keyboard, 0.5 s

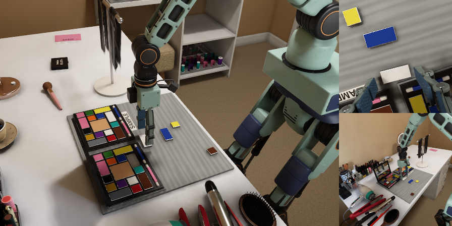R -42 677 785, 0 100 1, 36 1 -93, 69. Base. Camera 732, 3 61 79, 100 -5 0

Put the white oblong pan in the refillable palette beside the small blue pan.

> f19
